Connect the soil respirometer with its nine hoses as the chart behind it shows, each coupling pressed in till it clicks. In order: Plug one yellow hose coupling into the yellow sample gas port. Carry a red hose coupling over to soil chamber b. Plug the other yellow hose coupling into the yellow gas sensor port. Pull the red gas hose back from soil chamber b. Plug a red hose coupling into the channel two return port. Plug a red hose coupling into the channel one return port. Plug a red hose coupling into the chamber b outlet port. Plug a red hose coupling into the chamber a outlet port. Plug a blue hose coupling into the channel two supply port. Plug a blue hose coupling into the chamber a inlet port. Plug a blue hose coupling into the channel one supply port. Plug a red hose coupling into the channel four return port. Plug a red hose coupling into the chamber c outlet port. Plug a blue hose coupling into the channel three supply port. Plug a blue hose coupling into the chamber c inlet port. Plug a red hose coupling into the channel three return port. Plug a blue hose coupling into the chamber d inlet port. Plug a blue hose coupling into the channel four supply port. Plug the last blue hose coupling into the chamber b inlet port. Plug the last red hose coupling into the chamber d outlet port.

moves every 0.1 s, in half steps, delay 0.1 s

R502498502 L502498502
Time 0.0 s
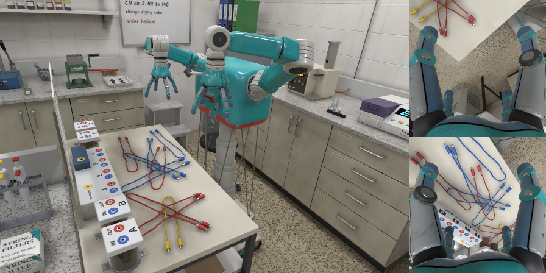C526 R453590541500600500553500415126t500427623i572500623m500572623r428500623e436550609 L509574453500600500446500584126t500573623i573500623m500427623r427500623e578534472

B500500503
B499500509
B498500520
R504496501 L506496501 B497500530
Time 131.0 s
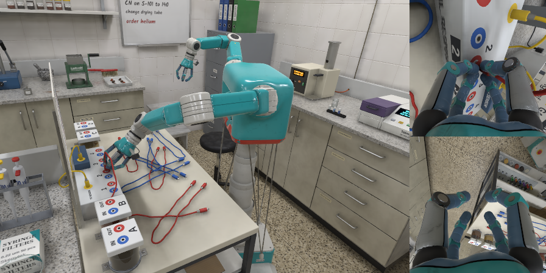C526 R469602660471596498509501400034t500476624i524500623m500524623r476500623e546550698 L414641463439572466500457410016t500518621i513500621m500488621r484500622e497571439

L500496498500500498500t500505502r494500502
L502492498501504490500t500501501i506500502m500496501r498500501
L500490498502510482500t500499500i506500502
L498492498501512478500i505500502r501500500
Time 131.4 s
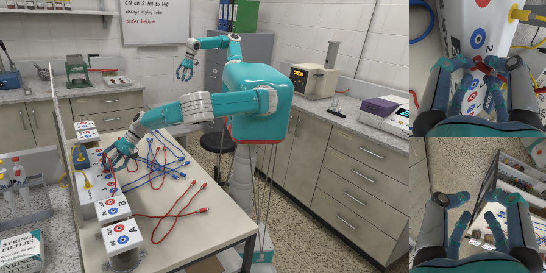C526 R469602660471596498509501400034t500476624i524500623m500524623r476500623e546550698 L414640463443576469494458409029t500522624i520500623m500480623r478500623e497570439

L498494500501512478500i502500501
L500498502502510486500i499500500
hold
L502496500500500500500
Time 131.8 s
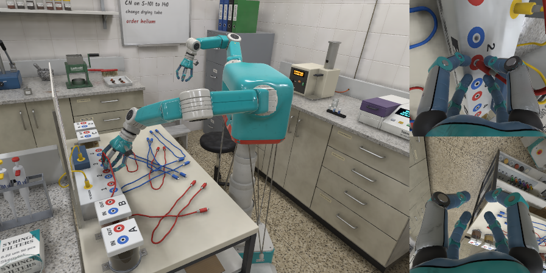C526 R469602660471596498509501400034t500476624i524500623m500524623r476500623e546550698 L414640463450582473483460410028t500521623i521500623m500480623r479500623e496568440

L502496500t500495500i495500500m500504500r505500500
Lt500494500i494500500m500505500
Lt500494500m500505500r506500500
Lt500499500i494500500m500505500r506500500
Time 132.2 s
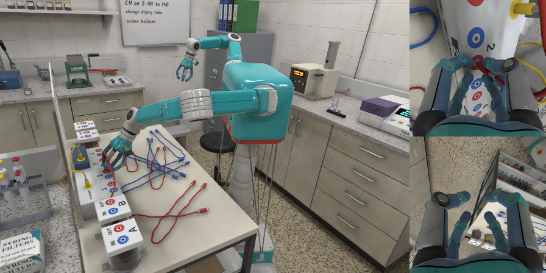C526 R469602660471596498509501400034t500476624i524500623m500524623r476500623e546550698 L414640463450582473484460410020t500517624i517500624m500483623r482500624e496568440

Lt500500499i494500500m500505500r501500499
Li494500500m500506500
Li494500499m500506500
Li494500499m500506499
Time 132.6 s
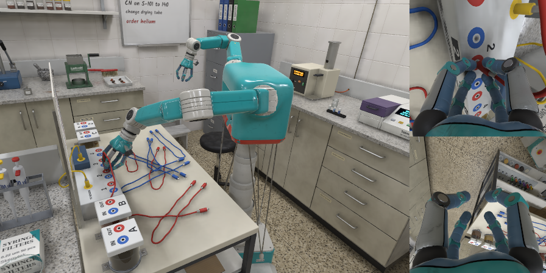C526 R469602660471596498509501400034t500476624i524500623m500524623r476500623e546550698 L414640463450582473484460410016t500518623i510500624m500489624r482500623e497568440

Li494500500m500506500
Li495500500m500506500
hold
Lt500484492i478500484m500522484r522500488
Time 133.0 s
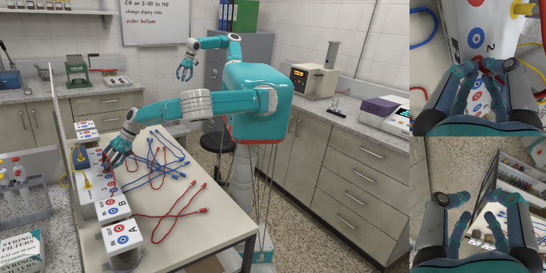C526 R469602660471596498509501400034t500476624i524500623m500524623r476500623e546550698 L414640463450582473484460410012t500518623i507500625m500492625r482500623e497568440

Lt500474483i466500467m500534466r535500473
Lt500478486i470500472m500530471r531500478
Lt500477485i470500471m500531470r531500477
Lt500476483i467500467m500534466r534500472
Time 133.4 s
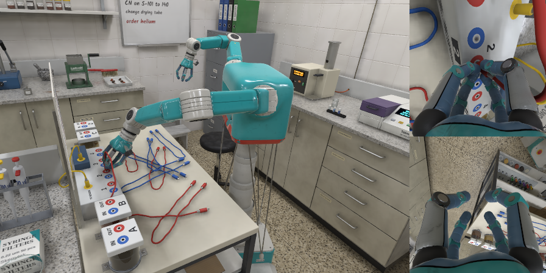C526 R469602660471596498509501400034t500476624i524500623m500524623r476500623e546550698 L414640463450582473484460410006t500514622i504500622m500495622r486500622e496568440

Lt500475482i467500466m500535465r535500471
Lt500475482i467500465m500535464r536500469
Lt500476482i466500464m500536463r537500468
L502498500t500475481i465500462m500536461r538500466
L502502500498500500500t500475480i465500461m500537459r538500465
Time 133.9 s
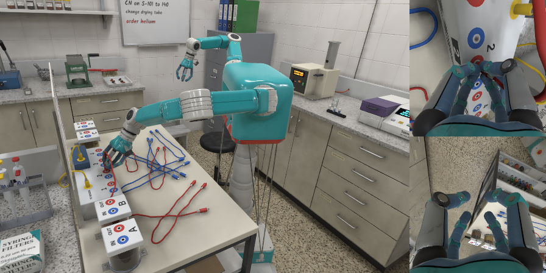C526 R469602660471596498509501400034t500476624i524500623m500524623r476500623e546550698 L414640463450582473484460410004t500512621i503500621m500495622r485500622e497568440

L502508498498500498500t500474479i465500459m500537458r539500463
L500514498503498496500t500473477i463500456m500539454r540500460
L500520496509498495500t500470474i462500450m500540448r542500454
L500530496509500495500t500470473i462500449m500540447r543500453
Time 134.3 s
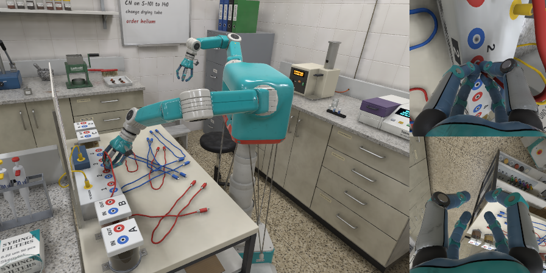C526 R469602660471596498509500400034t500476624i524500623m500524623r476500623e546550698 L414641463450583473484461409004t500512620i503500621m500495622r485500622e496569440

L500538496
L500538498
L500528498
L500518498500500496500
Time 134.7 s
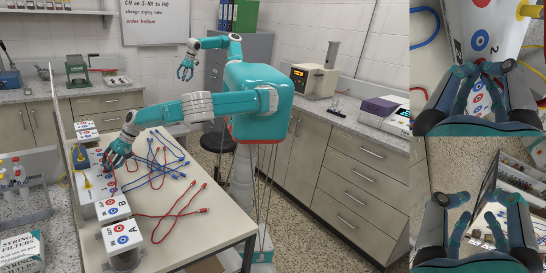C526 R470602661471596498509500400034t500476624i524500623m500524623r476500623e546550698 L414642463450583475484463408003t500512620i503500621m500495622r485500622e496570440

L500506500496500497500e497494506
L500500500494500499500e495490509
L502498502494500501500
hold
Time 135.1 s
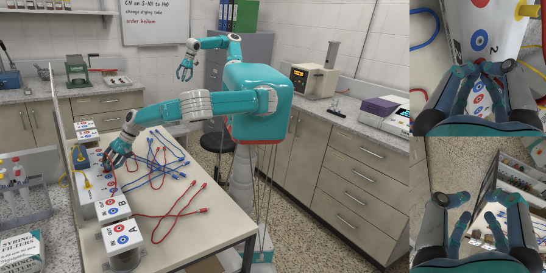C526 R469603660471596498509501400034t500476624i524500623m500524623r476500623e546551698 L414642463451582472484460410003t500512620i503500621m500495622r485500622e496569441

L500496500
hold
hold
hold
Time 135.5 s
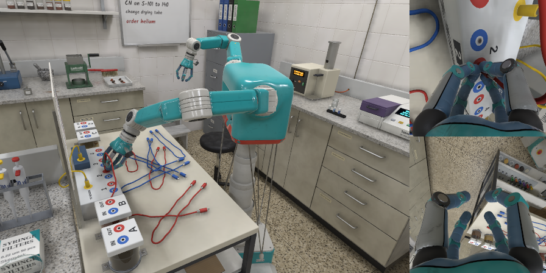C526 R469602660471596498509501400034t500476624i524500623m500524623r476500623e546551698 L414642463450582472484459410003t500512620i503500621m500495622r485500622e496569441

L502494500
L502492500t500471474i462500450m500540449r543500454
Lt500478483i470500468m500532466r536500469
L500492500t500496496i495500492m500507491r514500491
Lt500510503i518500502m500484501r494500501
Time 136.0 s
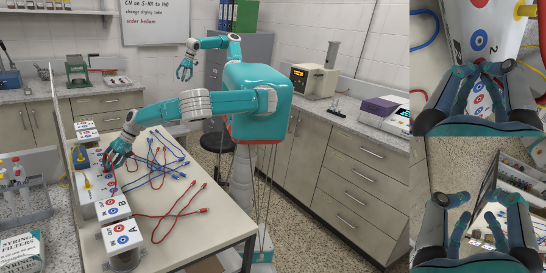C526 R469602660471596498509501400034t500476624i524500623m500524623r476500623e546550698 L414642463451582472484459410004t500512620i503500621m500495622r485500622e496569441

Lt500513503i521500503m500482502r491500501
Lt500513503r490500501
Lr492500501
Lt500501500r497500500
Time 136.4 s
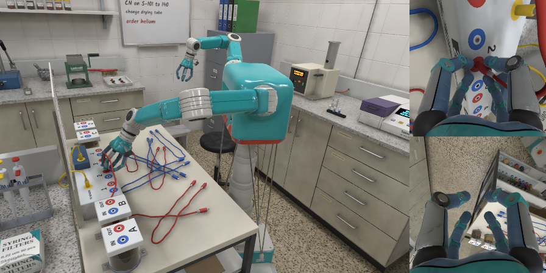C526 R469602660471596498509501400034t500476624i524500623m500524623r476500623e546550698 L413641463450582472484459410032t500525623i520500622m500480622r477500623e496568441

L504500501t500498500i504500501m500496501r501500500
L504498501i504500501m500496501
L504496501i504500501m500495501r501500500
L506488503i504500501
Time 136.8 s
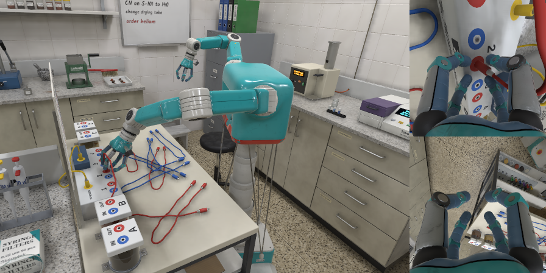C526 R469602660471596498509501400034t500476624i524500623m500524623r476500623e546550698 L414641463450582471484459410033t500524623i522500623m500478623r476500623e496568441

L513478506m500496501
L522466511i501500500m500499500
L528458517i499500500m500501500
L530456518m500502500
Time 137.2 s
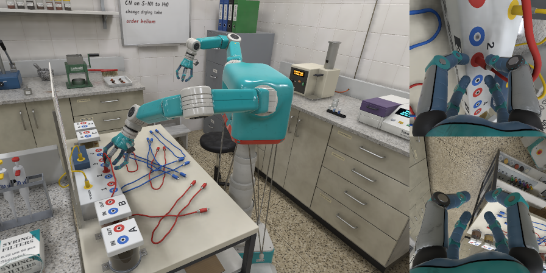C526 R469602660471596498509501400034t500476624i524500623m500524623r476500623e546550698 L417636465450582472484459410036t500524623i525500623m500474623r476500623e498564439

L532458518
L533458520i499500500
L533458520
L534460518500504498500
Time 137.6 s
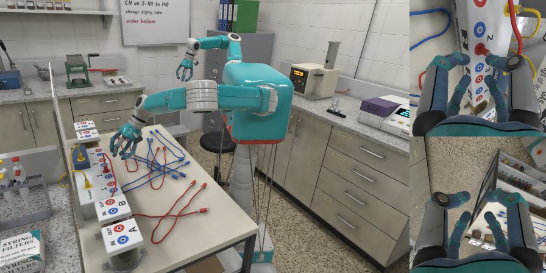C526 R469602660471596498509501400034t500476624i524500623m500524623r476500623e546550698 L424627469450582471484459410035t500524623i524500623m500476623r476500623e501559437

L536464516500506496500e517472494
L538468513497514490500
L539472509496524484500
L543476507497536478500
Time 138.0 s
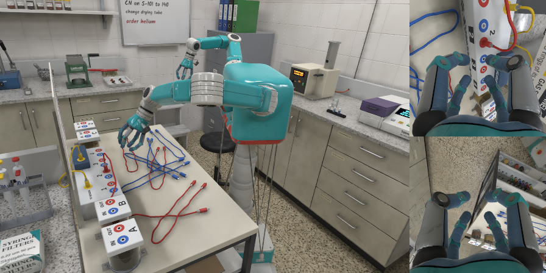C526 R469603660471596498509501400034t500476624i524500623m500524623r476500623e546551698 L432620472452584474475459412035t500524623i524500623m500476623r476500623e506553435

L547480502497544474500
L546488498497548474500
L546492498499552476500
L548496494501552476500
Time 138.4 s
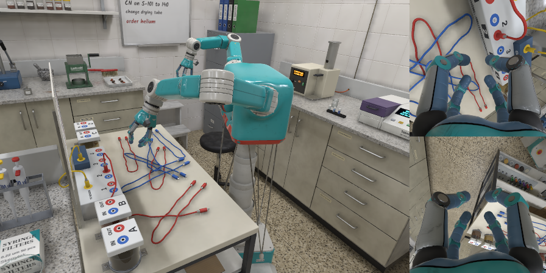C526 R469602660471596498509501400034t500476624i524500623m500524623r476500623e546551698 L442617473462591486441465427035t500524623i524500623m500476623r476500623e513551429

L549500492501552478500
L547504490504554481500
L547506488506556483500e536504478
L547506488506556485500
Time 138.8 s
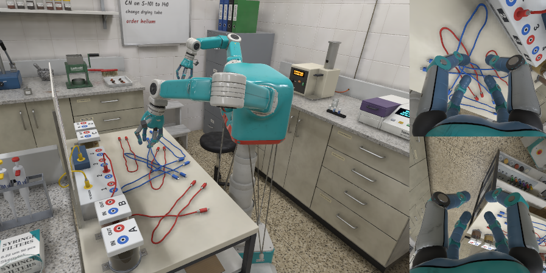C526 R469602660471596498509500400034t500476624i524500623m500524623r476500623e546551698 L452618471474597501413477456035t500524623i524500623m500476623r476500623e521552423

L547506488508556487500
L547508488511556489500
L545508488511554491500
L547508488513556492500
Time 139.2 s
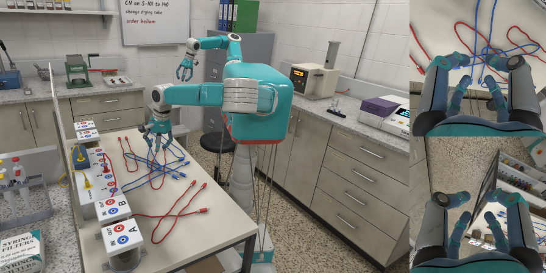C526 R469602660471596498509501400034t500476624i524500623m500524623r476500623e546551698 L462620469487598516401488494035t500524623i524500623m500476623r476500623e529555419

L547510488515556494500
L545512488518554498500
L543514489518554500500
L543518489520554502500
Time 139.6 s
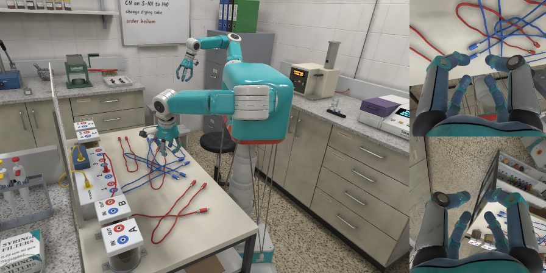C526 R469602660471596498509501400034t500476624i524500623m500524623r476500623e546551698 L472623467500595531406490532035t500524623i524500623m500476623r476500623e535558415

L543520491523554503500
L543522491525552505500
L541526491525552505500
L537528489527550507500
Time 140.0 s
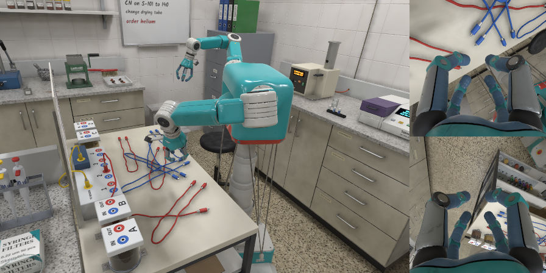C526 R469602660471596498509501400034t500476624i524500623m500524623r476500623e546551698 L481628465513589545425479563035t500524623i524500623m500476623r476500623e539561413

L535530492528548511500
L535532492526542511500
L535534492521534509500
L531534492515522506500e504508498
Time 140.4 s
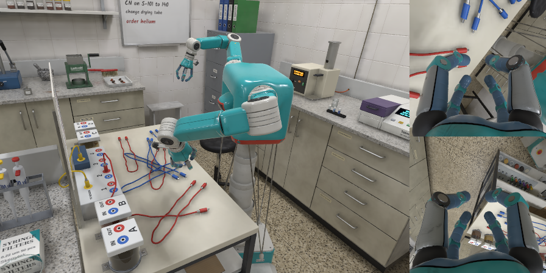C526 R469602660471596498509501400034t500476624i524500623m500524623r476500623e546551698 L489635463524580555451461578035t500524623i524500623m500476623r476500623e541565412

L530534494508512503500
L526528495504506501500
L522522495
L512512499
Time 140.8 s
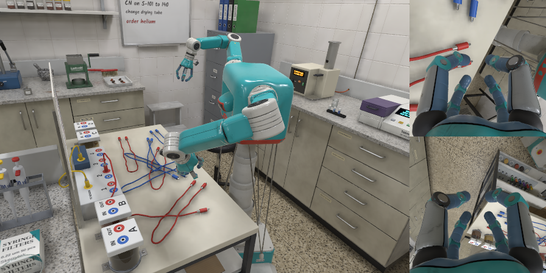C526 R469602660471596498509501400034t500476624i524500623m500524623r476500623e546550698 L495642462527577558458455579035t500524623i524500623m500476623r476500623e542566411

hold
hold
hold
L500506504
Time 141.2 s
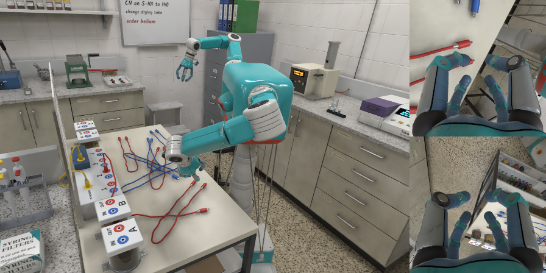C526 R469602660471596498509501400034t500476624i524500623m500524623r476500623e546550698 L495643461527577558458455579035t500524623i524500623m500476623r476500623e543567411

L499516510
L498528518500498500500
L497538523500496502500
L497540523
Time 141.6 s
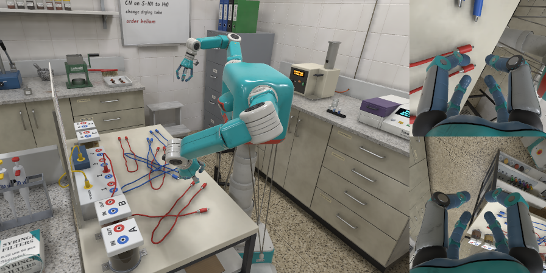C526 R469602660471596498509501400034t500476624i524500623m500524623r476500623e546550698 L495649465526577558457455578035t500524623i524500623m500476623r476500623e540570412

L498538518500498500500
L500536514502498500500
L501532510
L501526506
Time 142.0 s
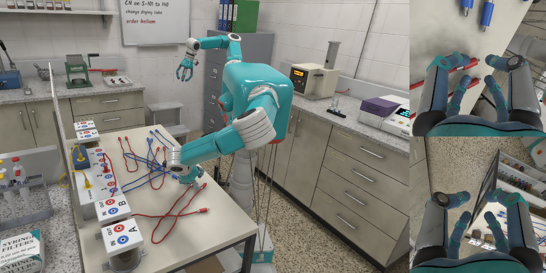C526 R469602660471596498509501400034t500476624i524500623m500524623r476500623e546550698 L495657468525576559456454577035t500524623i524500623m500476623r476500623e536574412

L502518502
L502512500t500495500i497500500m500503500r504500500
Li497500501m500502501r505500500
Lt500495500m500502502r505500500
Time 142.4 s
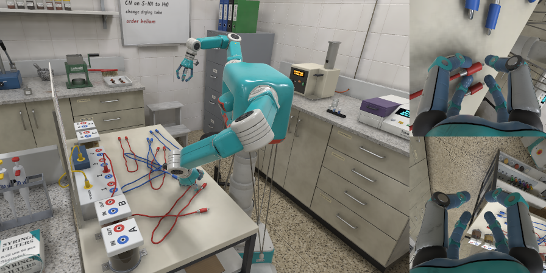C526 R469602660471596498509500400034t500476624i524500623m500524623r476500623e546550698 L494659468525577559457454577025t500521623i518500622m500483621r478500623e535575412

L504506501t500495500i504500502m500496502r505500500
Lt500495500r505500500
Lt500495500r505500500
Lt500495500r505500500
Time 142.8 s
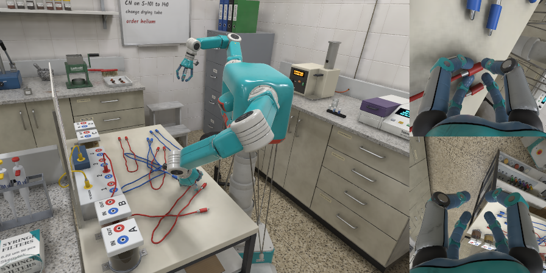C526 R469602660471596498509500400034t500476624i524500623m500524623r476500623e546550698 L494659468524577559457454577018t500515623i517500622m500483621r484500623e535575412

Lt500495500r505500500
Lt500495500r506500500
Lt500495500r506500500
Lt500494500r506500500
